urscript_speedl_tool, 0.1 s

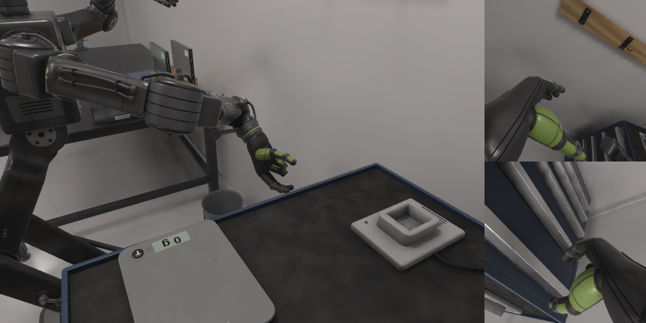R 109 417 632, 76 7 -64, -5 100 5, 66, tips 15 6 124, 24 87 125, 6 87 125, -10 40 66, -21 39 60. L -248 29 1054, 60 48 -63, -65 -17 -74, 96, tips 15 12 123, 21 -106 124, 4 -106 125, -13 -107 122, -28 -104 102. Camera 553, -1 51 86, 100 1 0

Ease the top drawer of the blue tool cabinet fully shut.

speedl(in_tool([-0.021, -0.028, -0.082, 0.00, 0.00, 0.00]), a=5) # right
rq_move(52) # right
set_thumb([-0.008, -0.044, 0.000]) # right
set_index([0.000, 0.047, 0.000]) # right
set_middle([0.000, 0.046, 0.000]) # right
set_ring([0.000, 0.000, 0.000]) # right
set_little([0.000, 0.000, 0.000]) # right
speedl(in_tool([-0.002, -0.002, -0.004, 0.00, 0.00, 0.00]), a=5) # left
rq_move(0) # left
set_thumb([0.000, 0.000, 0.000]) # left
set_index([0.000, 0.000, 0.000]) # left
set_middle([0.000, 0.000, 0.000]) # left
set_ring([0.000, 0.000, 0.000]) # left
set_little([0.000, 0.000, 0.000]) # left
